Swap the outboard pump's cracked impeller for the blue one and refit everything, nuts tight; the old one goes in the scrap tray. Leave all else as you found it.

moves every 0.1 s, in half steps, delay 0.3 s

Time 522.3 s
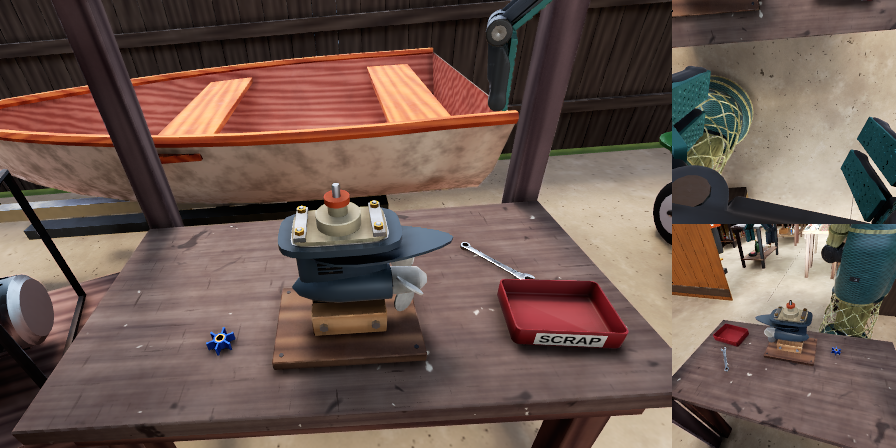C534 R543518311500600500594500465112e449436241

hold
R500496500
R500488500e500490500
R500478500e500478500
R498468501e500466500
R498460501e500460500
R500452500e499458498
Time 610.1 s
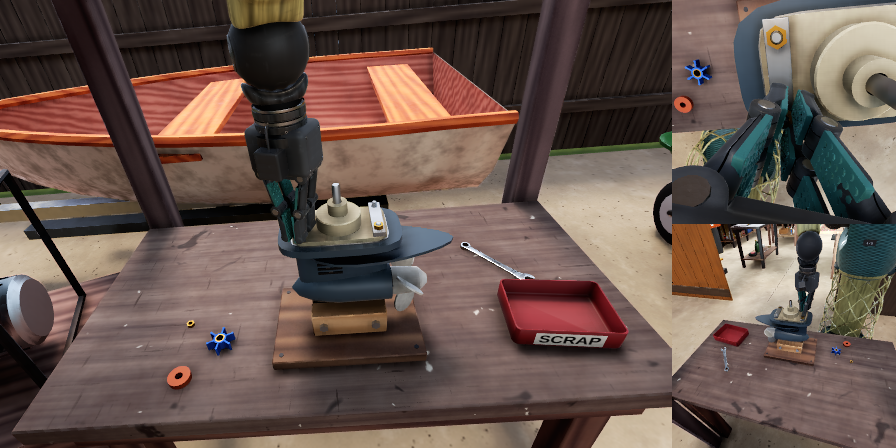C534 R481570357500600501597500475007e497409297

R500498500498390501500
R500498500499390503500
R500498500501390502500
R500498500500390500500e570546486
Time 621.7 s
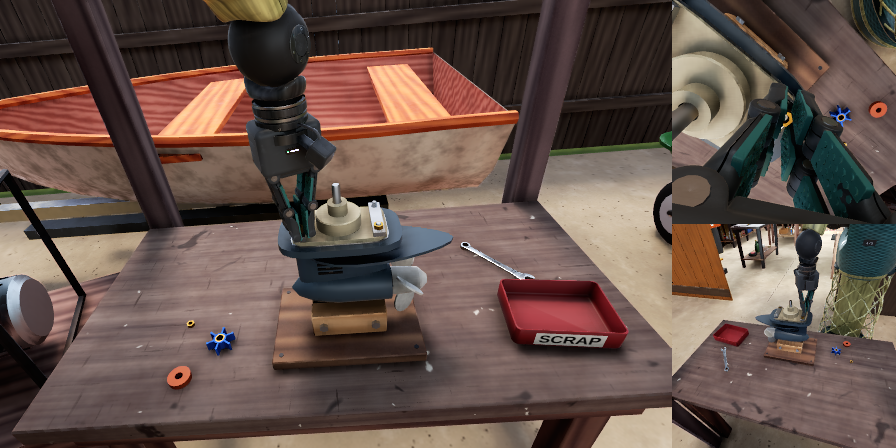C534 R481568357500600500410500457007e453408301

R499500498500404500500e569490492
R500500500500398500500
R500498500500396500500
R500498500500398500500
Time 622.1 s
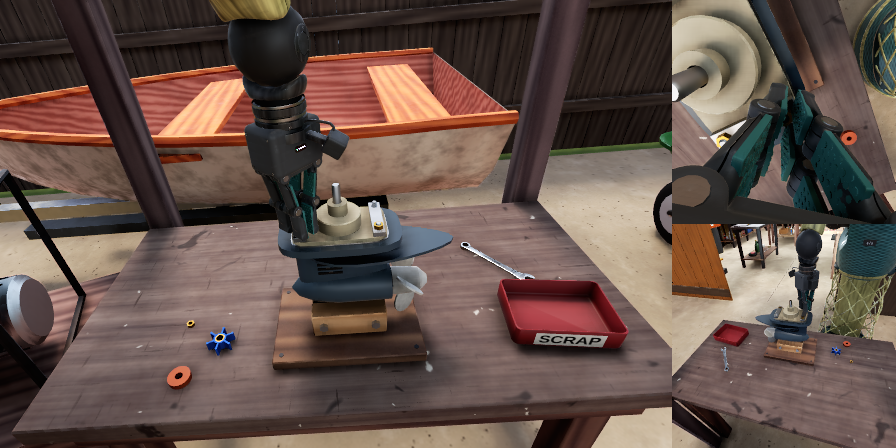C534 R481568357500600500440500420007e461407300

R500498500500398500500e574502489
R500498500500398500500
R500498500500398500500
R499498498500398500500
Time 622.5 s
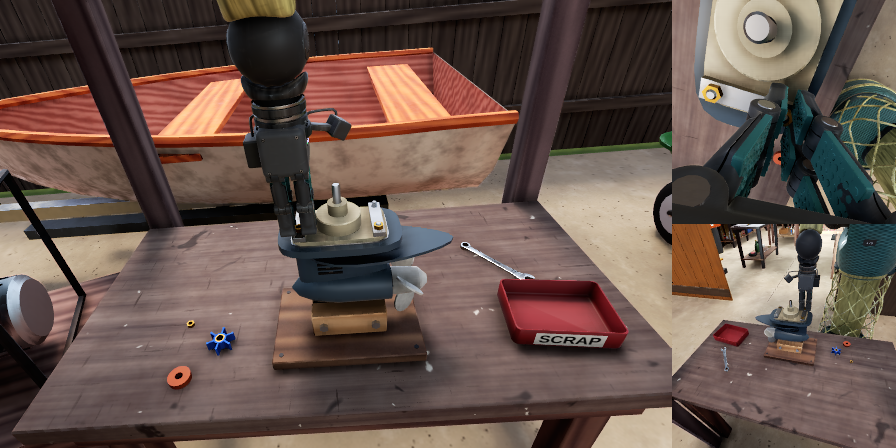C534 R481568357500600500513500401007e475406299

R499498498500398500500
R500498500498398501500e584518487
R500498500498398501500
R499498498500398500500
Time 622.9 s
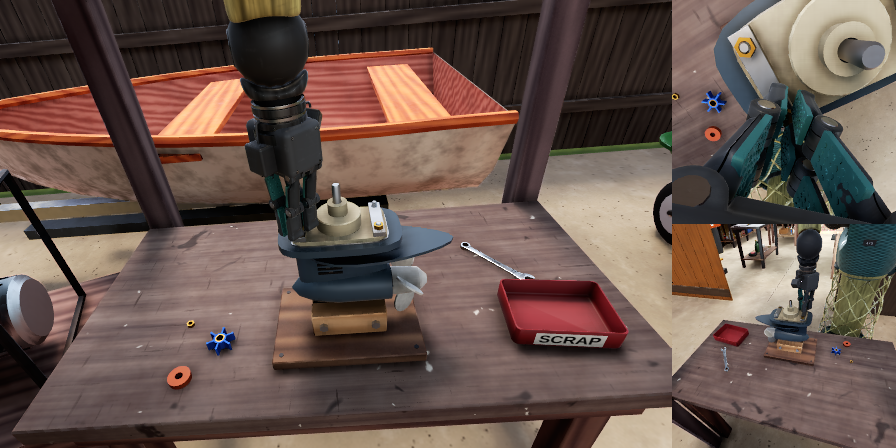C534 R481568357500600501579500439007e490407297

R499498498500398500500e586530486
R499498498498398501500
R500498500499398503500
R499498498499398503500
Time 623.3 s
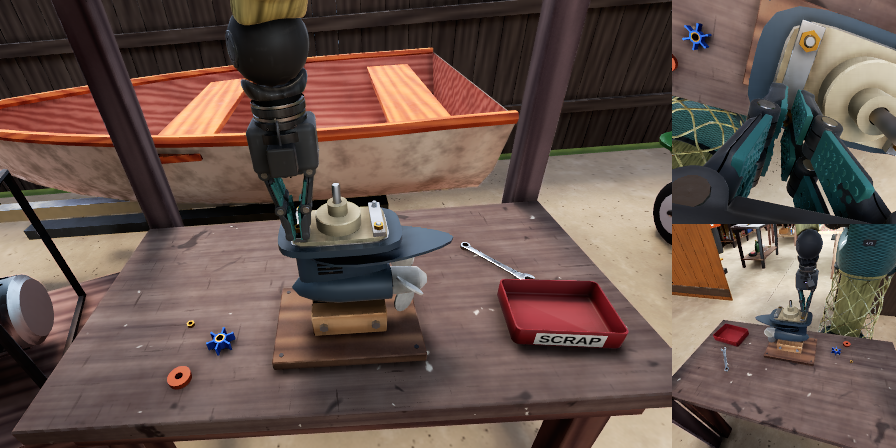C534 R481568357501600500599499512007e506411295

R499496498500396500500
R499494498500398500500e569542484
R499494498500398500500
R499496498500398500500
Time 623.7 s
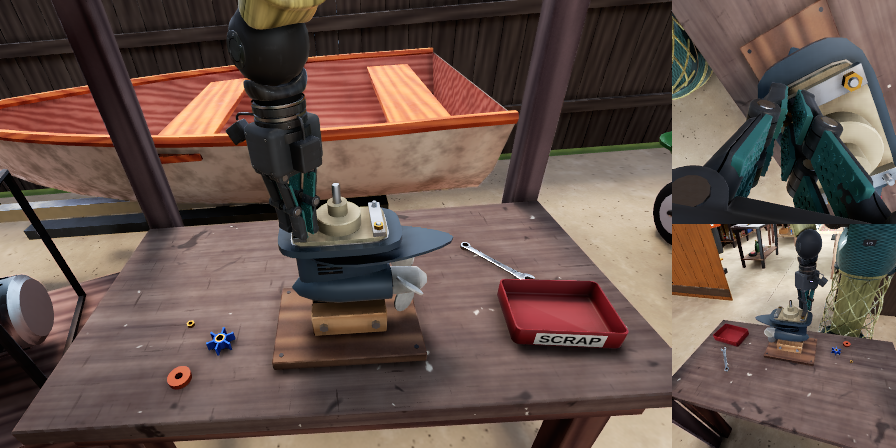C534 R481568357500600500562500579007e524419292

R498500501498398501500e554544490
R498498501498398501500
R500498500500412500500
R499498498500454500500
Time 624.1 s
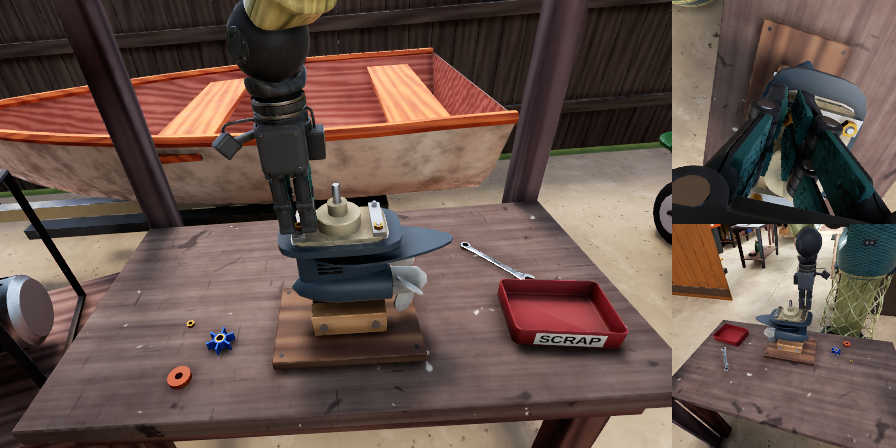C534 R481567357500600500490500599007e537428290

R497500499500486500500
hold
hold
R502486499e508498489
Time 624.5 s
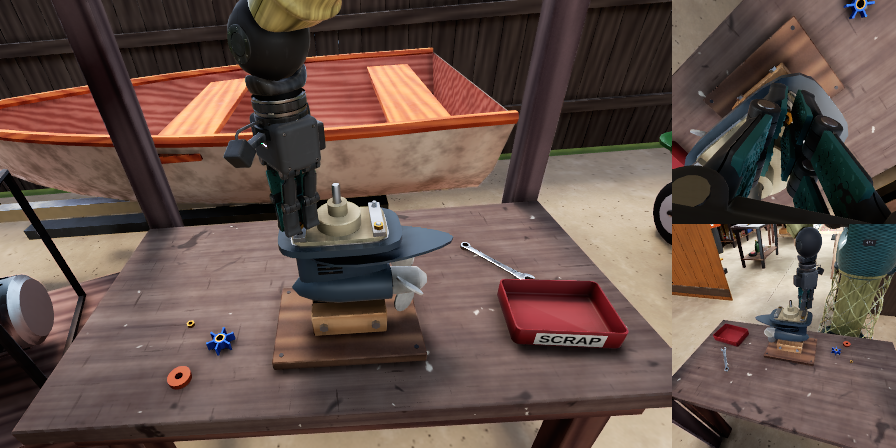C534 R481567357500600500443500582007e545434289

R502468499500502500500e510492481
R506448503500508500500e510480472
R519436510500516500500e510474465
R546440520500524500500e516484463
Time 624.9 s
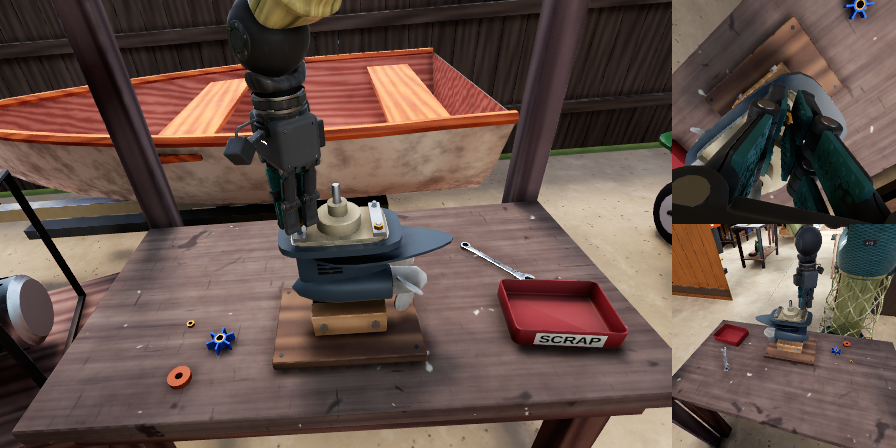C534 R481565357500600500443500582007e545434288

R571454534500528500500e523494464
R589474540500532500500e525506475
R595492543500534500500e521512484
R596502545500536500500e517516493
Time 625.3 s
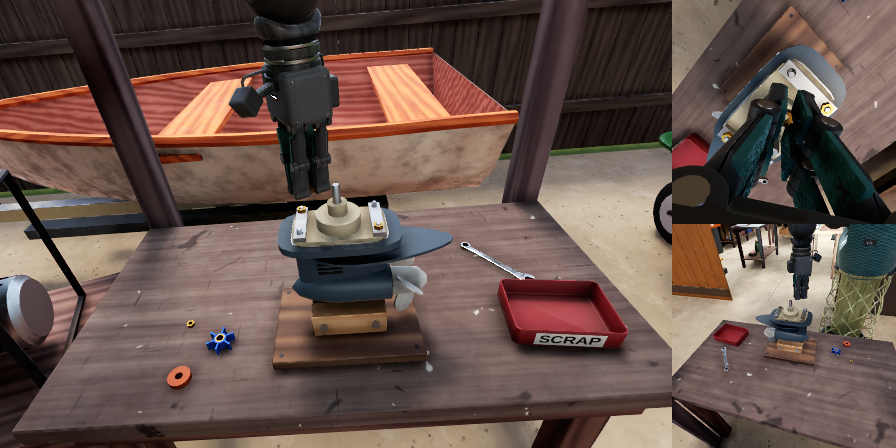C534 R488553360500600501455499589007e548430281

R593510544501538497500e513518499
R592518543501542497500
R591528541500542500500
R590536542502542499500
